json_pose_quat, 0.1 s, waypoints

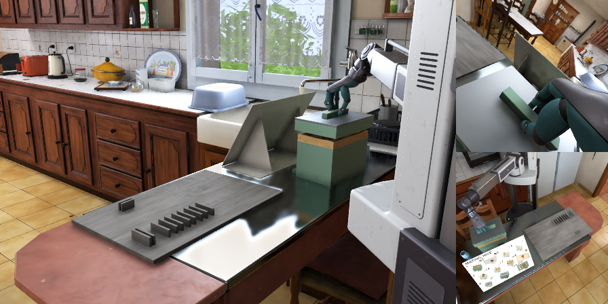R 785 -72 234, -5 6 -100, 72 70 0, 16, tips 16 31 122, 21 63 123, 4 60 123, -13 57 119, -27 58 108. Base. Camera -631 635 550, 93 -21 -29, -22 -98 0
{"arm": {"position": [0.785, -0.072, 0.234], "rotation": [0.034, -0.389, -0.920, -0.016], "gripper": 0.016, "thumb": [0.016, 0.031, 0.122], "index": [0.021, 0.063, 0.123], "middle": [0.004, 0.060, 0.123], "ring": [-0.013, 0.057, 0.119], "little": [-0.027, 0.058, 0.108]}, "base": [0.000, 0.000, 0.000]}

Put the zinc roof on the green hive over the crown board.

{"arm": {"position": [0.785, -0.072, 0.232], "gripper": 0.001, "thumb": [0.017, 0.062, 0.107], "index": [0.020, 0.046, 0.117], "middle": [0.005, 0.049, 0.118], "ring": [-0.012, 0.053, 0.118]}}
